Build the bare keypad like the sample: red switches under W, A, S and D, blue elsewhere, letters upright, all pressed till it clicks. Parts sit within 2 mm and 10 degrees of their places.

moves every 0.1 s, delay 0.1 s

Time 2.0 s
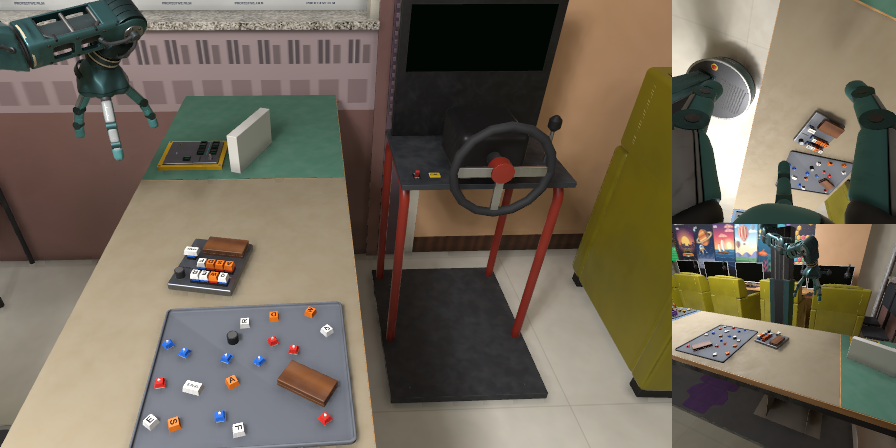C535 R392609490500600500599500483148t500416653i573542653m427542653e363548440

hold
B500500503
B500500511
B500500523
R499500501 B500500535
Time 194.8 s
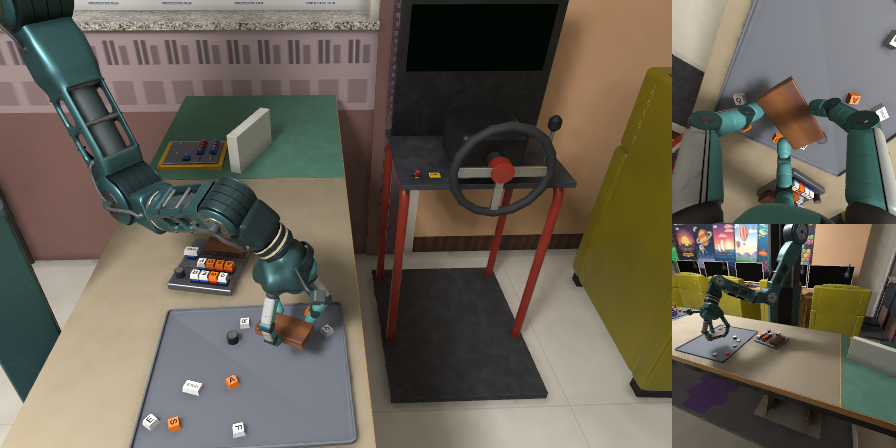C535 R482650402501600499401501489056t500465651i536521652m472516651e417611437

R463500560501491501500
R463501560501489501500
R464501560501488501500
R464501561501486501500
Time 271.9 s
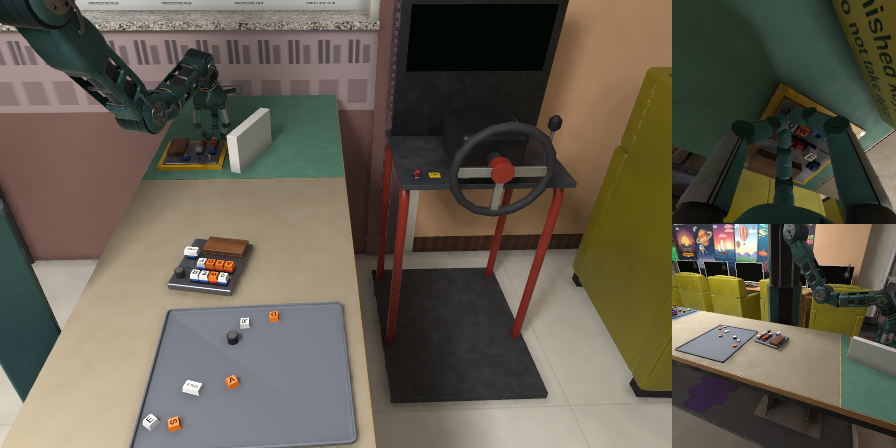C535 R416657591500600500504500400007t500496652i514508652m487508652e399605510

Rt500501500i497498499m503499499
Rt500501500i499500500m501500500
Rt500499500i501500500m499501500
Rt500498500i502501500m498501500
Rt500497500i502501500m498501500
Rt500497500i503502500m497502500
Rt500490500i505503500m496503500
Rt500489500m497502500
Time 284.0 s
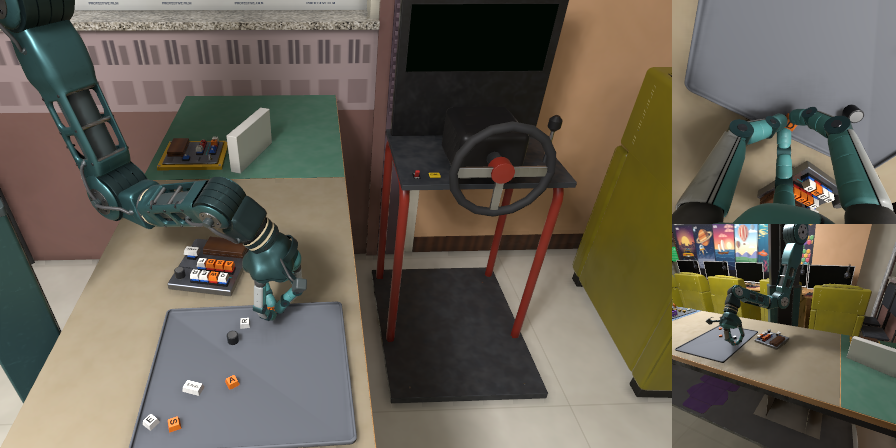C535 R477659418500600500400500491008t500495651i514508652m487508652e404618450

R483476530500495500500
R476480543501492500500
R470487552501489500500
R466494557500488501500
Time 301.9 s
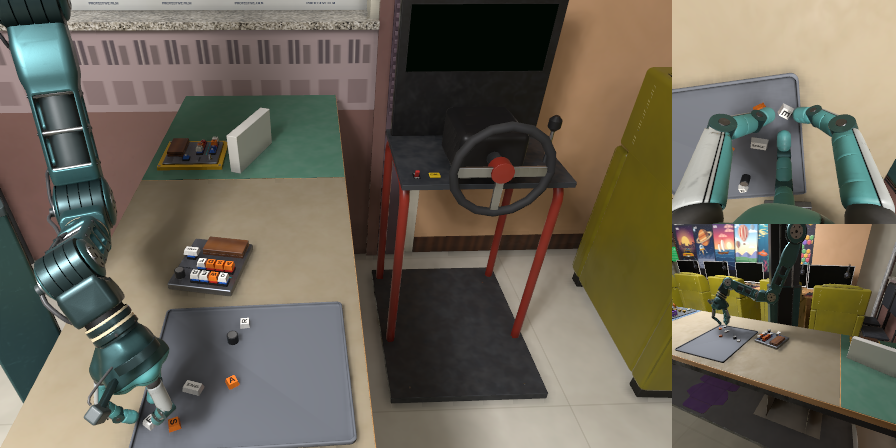C535 R435657363500600500417500556026t500479652i518511652m481511653e397615432

hold
R499500500501490500500
R498501500501480500500
R498501499500475500500
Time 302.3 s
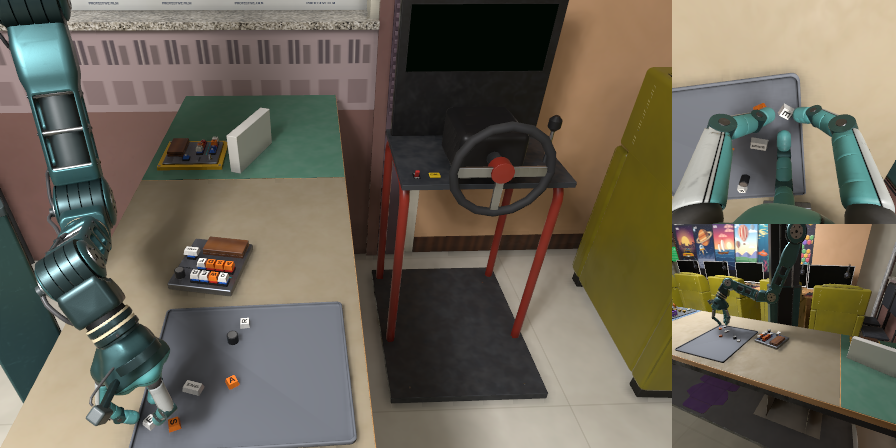C535 R435658363500600500414500552026t500479652i518511652m481511653e397615432

R498501498500475500500
R498501499500475500500
R498501499500476500500
R499504499500485500500
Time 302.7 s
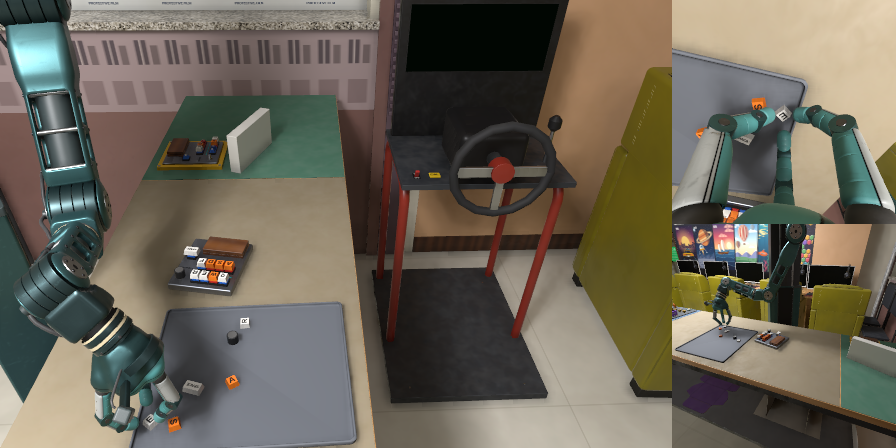C535 R434658362500600500402500519026t500479652i518511652m481511653e397613427

R500507500
R500508501
R500506500500500500500
R500504500
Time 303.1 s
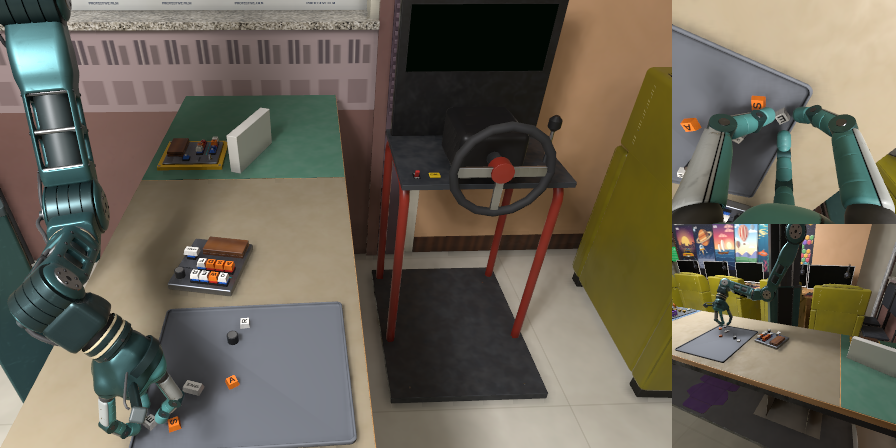C535 R434661362500600500400500506026t500479652i518511652m481511653e397612425

R500502500
R500501500
hold
hold
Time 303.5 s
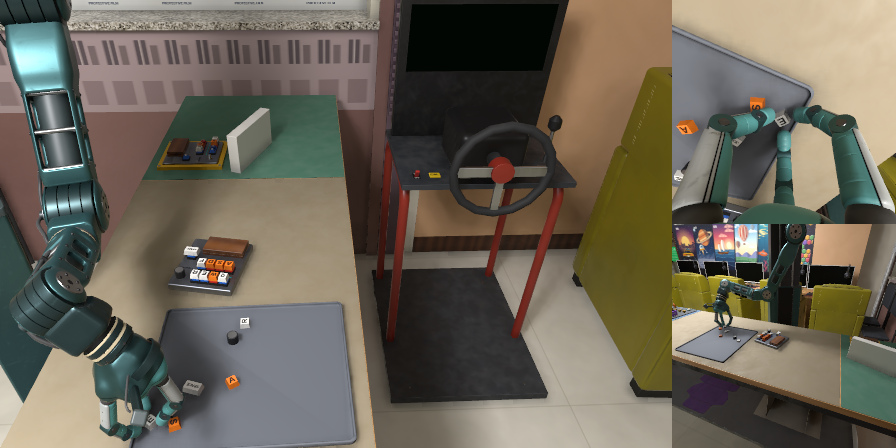C535 R434662362500600500400500505026t500479652i518511652m481511653e397612425

hold
Rt500505500i496498500m504497500
hold
Rt500505500i496498500m505497500
Rt500505500i496497500m505497500
Rt500505500i496497500m505497500
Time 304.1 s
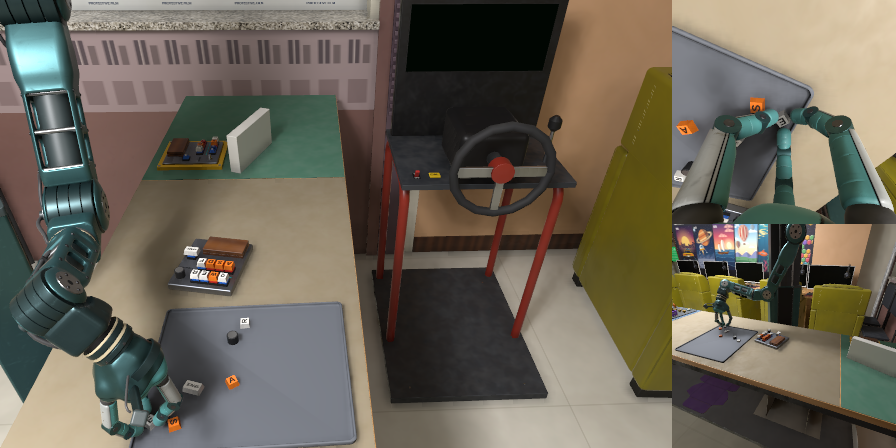C535 R434662362500600500400500505017t500484652i515509652m485509653e397612425

Rt500505500i496497500m505497500
Rt500505500i495497500m505497500
Rt500505500i495497500m500500499
Rt500505500i495497500m500500499
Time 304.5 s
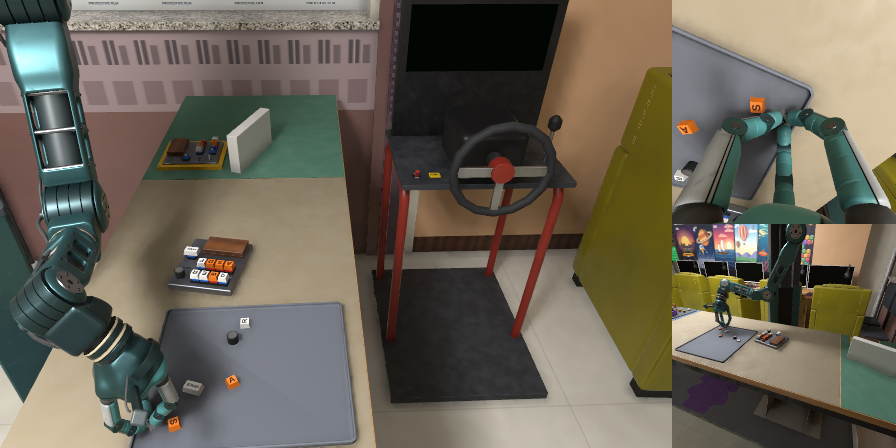C535 R434662362500600500400500505007t500489653i510506653m489506654e397612425

Rt500500499i495497499
Rt500504498i497498498m507496498
Rt500504497i497498497m508495497
hold
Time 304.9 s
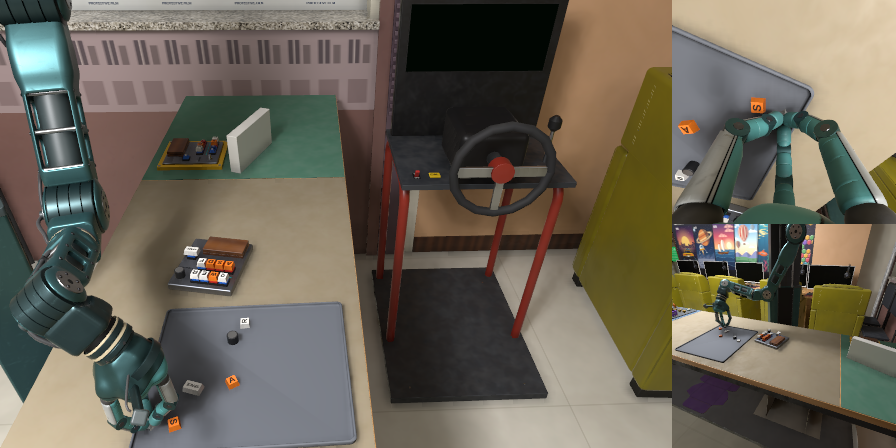C535 R434661362500600500400500505004t500490653i506504653m488507653e397612425

hold
hold
R502501500500508500500
R505501501500516500500
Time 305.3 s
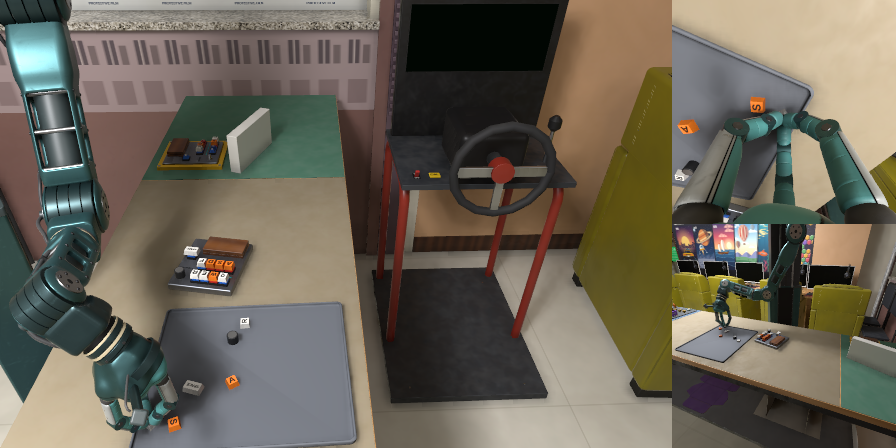C535 R434661362500600500400500505003t500490653i506503651m489506654e397612425

R506501501500523500500
R504501501500525500500
R502501501500518500500
hold
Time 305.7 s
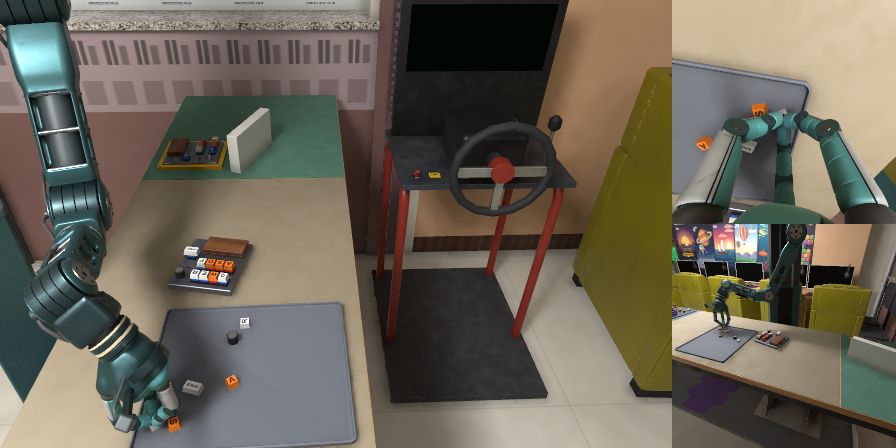C535 R435661362500600500406499533003t500490653i506503651m489506654e397614429

hold
hold
Rt500504498i499500499m506497497
Rt500499499i504502500m501499498
Rt500493500i509505501m496502499
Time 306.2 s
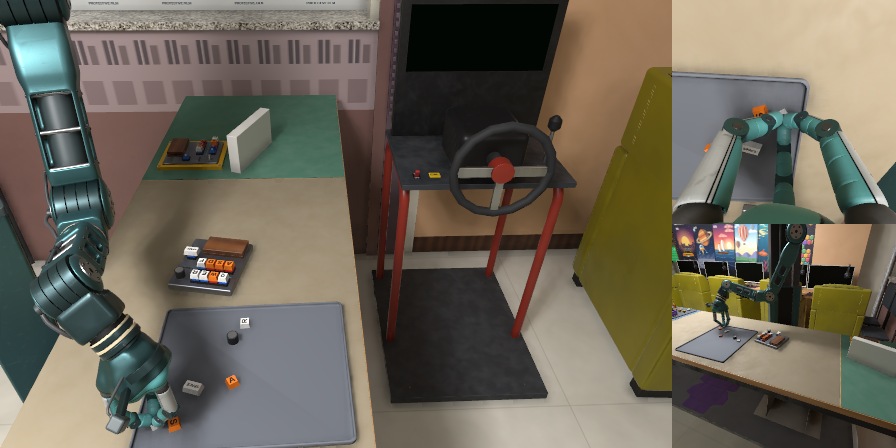C535 R436661362500600500408500539003t500490653i506503651m489506654e397614430

Rt500491500i511506501m494503499
Rt500491500m494504500
Rt500496500
hold
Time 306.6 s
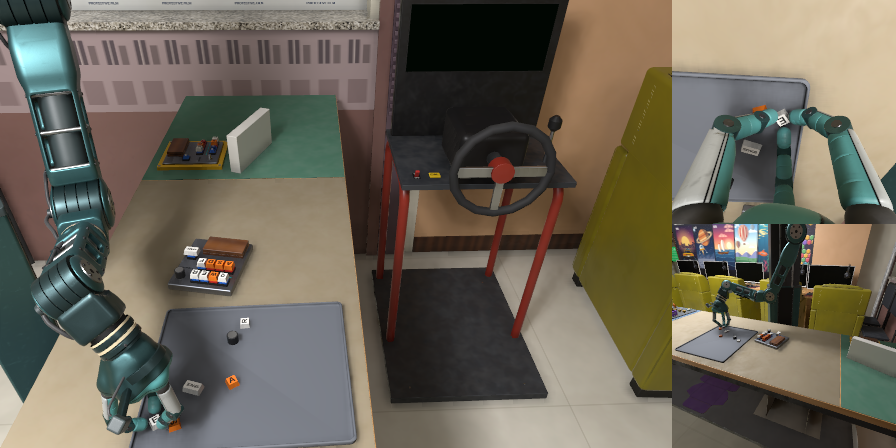C535 R436662362500600500408499539019t500481652i515509652m485509652e397614430

hold
hold
hold
R500493500t500499500i501501500m499501500
R500488500500501500500
